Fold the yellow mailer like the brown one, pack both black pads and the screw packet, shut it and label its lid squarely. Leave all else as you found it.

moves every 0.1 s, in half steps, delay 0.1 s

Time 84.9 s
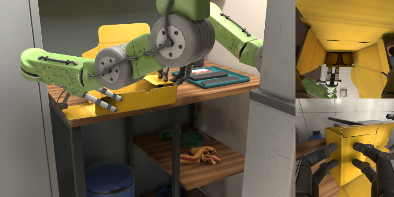C518 R516578529447582481428444459030t518477647i518523646m482523647r482477646e590550480 L463586508569555547444500583126t519586639i518417640m482417640r482588638e483543436

hold
Ri500500502
hold
hold
hold
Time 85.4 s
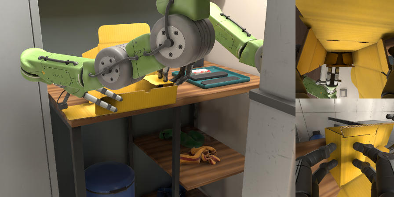C518 R516577529447582481428444459030t518477647i518523647m482523647r482477646e590550480 L463586508569555547444500583126t519586639i518417640m482418640r482588638e483543436

hold
hold
Ri500501500
Ri500500499
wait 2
Lr500495502
hold
Lt500497502i500504502m500503502r500492504
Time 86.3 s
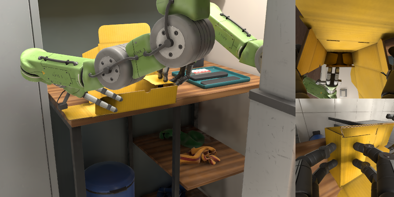C518 R516578529447582481428444459030t518477647i518523646m482523647r482477646e590550480 L463586508569555547444500583126t519586639i518417640m482418640r482587638e483543436

Ri500499501 Lr500493504
hold
hold
hold
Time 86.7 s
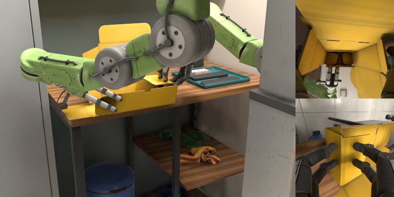C518 R516578529447582481428444459030t518477647i518523647m482523647r482477646e590550480 L463586508569555547444500583126t519583641i518420642m482421642r482586639e483543436

hold
hold
hold
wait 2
L503500500
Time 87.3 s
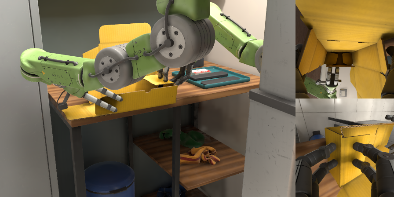C518 R516577529447582481428444459030t518477647i518523647m482523647r482477646e590550480 L463586508569555547444500583126t519583641i518420642m482421642r482585639e483543436

hold
hold
Ri500500501
hold
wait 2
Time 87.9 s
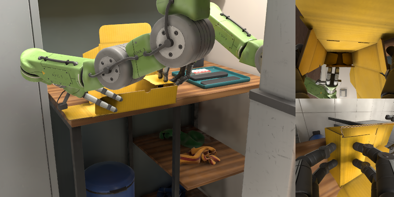C518 R516577529447582481428444459029t518477647i518523647m482523647r482477646e590550480 L463586508569555547444500583126t519583641i518420642m482421642r482585639e483543436

hold
hold
hold
hold
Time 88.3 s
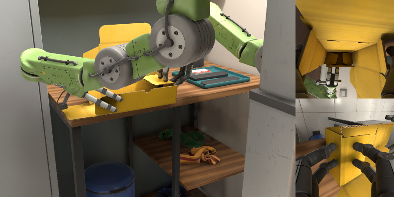C518 R516577529447582481428444459029t518477647i518523647m482523647r482477646e589550480 L463586508569555547444500583126t519583641i518420642m482421642r482585639e483543436

hold
Ri500501500
hold
hold
hold
